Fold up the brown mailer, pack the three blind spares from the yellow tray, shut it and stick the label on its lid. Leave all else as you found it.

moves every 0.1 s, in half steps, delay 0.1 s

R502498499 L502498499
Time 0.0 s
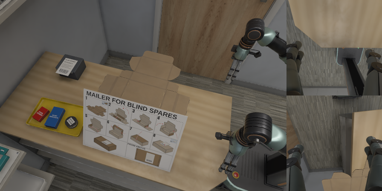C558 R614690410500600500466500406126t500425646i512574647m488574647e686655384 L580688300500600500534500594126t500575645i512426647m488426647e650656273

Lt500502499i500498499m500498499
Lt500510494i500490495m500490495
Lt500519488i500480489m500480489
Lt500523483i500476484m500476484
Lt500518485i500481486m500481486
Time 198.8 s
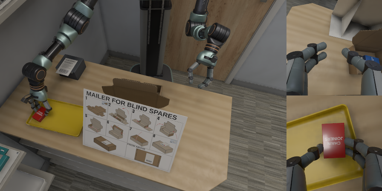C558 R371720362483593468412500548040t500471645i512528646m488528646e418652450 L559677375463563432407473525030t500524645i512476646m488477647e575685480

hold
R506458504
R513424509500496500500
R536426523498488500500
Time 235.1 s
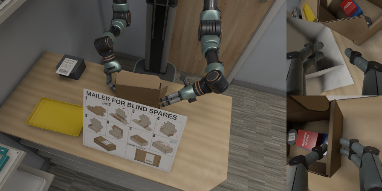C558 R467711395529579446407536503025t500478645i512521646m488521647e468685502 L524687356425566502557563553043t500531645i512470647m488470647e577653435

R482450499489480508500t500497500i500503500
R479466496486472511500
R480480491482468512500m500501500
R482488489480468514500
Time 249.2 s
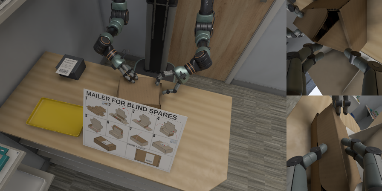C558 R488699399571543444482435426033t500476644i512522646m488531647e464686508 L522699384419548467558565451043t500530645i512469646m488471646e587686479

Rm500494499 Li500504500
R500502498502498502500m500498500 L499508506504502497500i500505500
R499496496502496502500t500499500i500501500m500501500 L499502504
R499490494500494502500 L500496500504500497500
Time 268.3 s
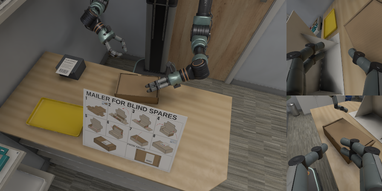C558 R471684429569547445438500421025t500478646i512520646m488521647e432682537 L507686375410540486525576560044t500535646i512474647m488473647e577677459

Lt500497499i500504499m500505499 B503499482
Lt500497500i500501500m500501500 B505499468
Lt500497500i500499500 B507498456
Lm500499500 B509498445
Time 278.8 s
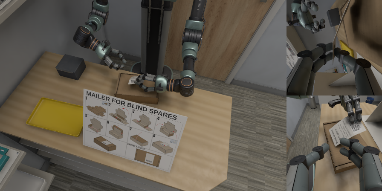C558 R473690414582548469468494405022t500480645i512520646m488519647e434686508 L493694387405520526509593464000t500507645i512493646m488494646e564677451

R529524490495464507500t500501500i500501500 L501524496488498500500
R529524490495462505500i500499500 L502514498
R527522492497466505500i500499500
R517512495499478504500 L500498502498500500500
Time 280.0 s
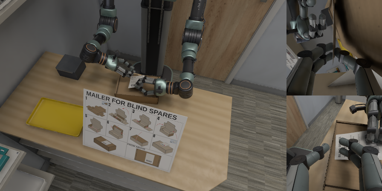C558 R487699411586552499505489401019t500481645i512518646m488518647e453684488 L492699386405521523509589456000t500507645i512493646m488494646e564677450

R522522501
R510524500502502500500
R502522500
R500516502504500499500
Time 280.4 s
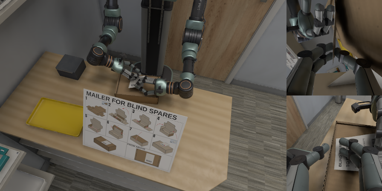C558 R491704411586551499505490401019t500481645i512518646m488518647e456685489 L493699386405521523509589456000t500507645i512493646m488494646e564677450

R500512502 Li500505498
Rm500499500
hold
hold
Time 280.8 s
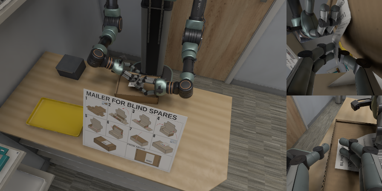C558 R491705410586551499505491401020t500481645i512518646m488518646e456684488 L493699387405521523509589456000t500507645i512494646m488494646e564677450

R499506504m500499501 L500494498t500495498i500502499m500505498
Lt500499500i500500501m500501500
L498492498t500501500i500498500m500499500
L498492500500500498500i500499500
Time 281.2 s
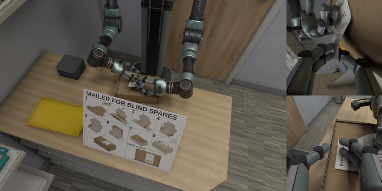C558 R491705410586551499505490401019t500481645i512518646m488518646e456684488 L493699387405521523509589456000t500508646i512494646m488493647e564677450

L498492500t500501499i500498499m500499499
L497494496t500499499i500499500m500501499
L495494483502500498500t500508499i500491500m500491499
L495494464504498497500t500504499i500496501m500494500
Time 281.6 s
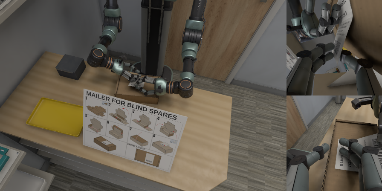C558 R491705410586551499505490401020t500481645i512518646m488519647e456684488 L492698386405522523510589456001t500511646i512492646m488492646e564676449

Rm500498500 L497494454504498497500t500509499i500492501m500490501
L501498451506498497500m500495500
L505500451506500497500t500507499i500495500m500496500
L509498454506500497500t500505500i500497500m500498500
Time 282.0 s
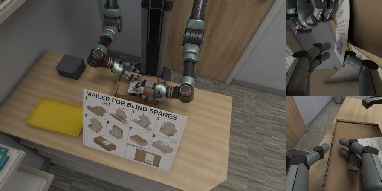C558 R491705410586551499505491401019t500481645i512518646m488517647e456684489 L492698376405523523512591459019t500520645i512484647m488483646e562666437

L508496470
Lt500501500
L502498502500500500500t500499500
hold
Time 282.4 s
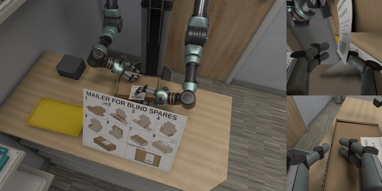C558 R491705410586551499505491401019t500481645i512518646m488517647e456684489 L493698371406523524512591461024t500524645i512482647m488482646e562659431

L500498502t500498501
Lt500498501
Lt500497501
hold
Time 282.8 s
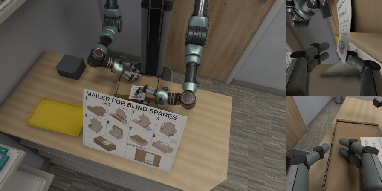C558 R491705410586551499505491401019t500481645i512518646m488517647e456684489 L493698371406523524512591461023t500522646i512482647m488482646e562659431

Rm500501500 Lt500498500
L501498504
hold
R500502502 L499498506500500498500
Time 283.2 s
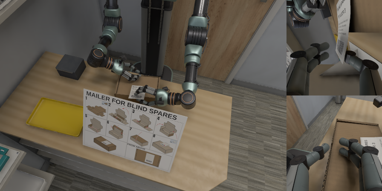C558 R491705410586551499505491401019t500481645i512518646m488518646e456684489 L493698371406523524512591461020t500519646i512482647m488482646e562659431

R500494500500500500500 L497496517500498490500
R502484498498502500500m500500501 L494496527503496483500
R504474497496502501500 L493494533503494481500
R504476497 L495494533502496484500t500500499
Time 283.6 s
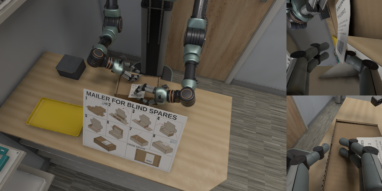C558 R491703410586551498504490401019t500481645i512518646m488518647e456684488 L492698374408531523521590463020t500519646i512482647m488482646e562668440

R502486500498500500500 L497498531502498488500
Rm500500499 L496500529505498491500
L496502527505498493500
R500498502 L498502529505498493500
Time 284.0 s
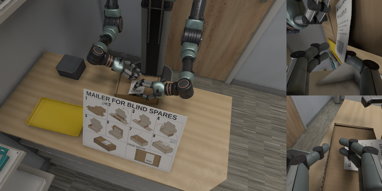C558 R492701409586551498504489401019t500481645i512518646m488518647e456684488 L491698380410538521530589466020t500519645i512482647m488482646e561673446

L498502529505498493500
L498502527503498493500
L498500516t500500501
hold
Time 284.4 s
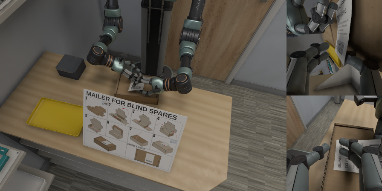C558 R492701409586551498504489401019t500481645i512518646m488518646e456684488 L491699385412542521535588468020t500519645i512482647m488482646e560676451

hold
hold
hold
R500504500504500499500 L501498504
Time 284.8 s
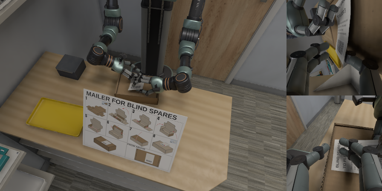C558 R492701409586551498504489401019t500481645i512518646m488518646e456684488 L491699385412542521535588469020t500519646i512482647m488482646e560676451

R500512498510500498500 L501498506500502502500t500501500
R500514498512500498500 L501500506
R500514498512502498500
R502514498512502496500 L501498506500500502500
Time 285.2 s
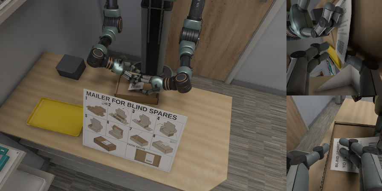C558 R492704409586550501504496400019t500481645i512518646m488518646e456683486 L491699386412541522534589468021t500520646i512482647m488482646e560676451

R502514500510500497500
R500510502506500499500m500501501
R500508502504500501500 Lt500500499
hold
